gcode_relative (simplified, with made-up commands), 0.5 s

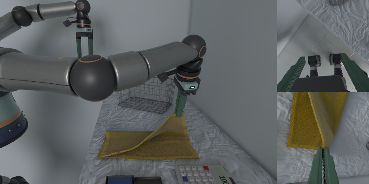R 473 -526 131, 25 24 -94, 55 76 34, 3. L 474 -5 272, 0 0 -100, 0 -100 0, 80. Camera -75 -805 361, 74 62 -26, 65 -76 3

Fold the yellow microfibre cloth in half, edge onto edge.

T1 G91 G1 X-21.8 Y-58.1 Z-57.6 A8.1 B-0.6 C-13.3 S1.3
